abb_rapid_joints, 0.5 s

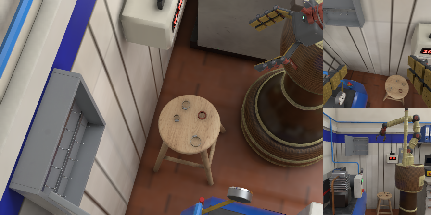R joints -33 -28 25 110 -50 58 -92, 489 84 1474, 65 -35 -67, -52 -85 -6, 116. Torso joints 382. Camera 948 515 2594, -13 -34 -93, -86 50 -6
MoveAbsJ [-32.9,-28.4,24.6,109.8,-49.9,58.0,-92.2], vmax, fine, tool0;
g_MoveTo 116.2;
Set_torso [381.6];

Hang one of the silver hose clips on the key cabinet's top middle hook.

MoveAbsJ [-25.1,-25.1,32.5,113.4,-55.4,47.9,-79.7], vmax, fine, tool0;
g_MoveTo 107.9;
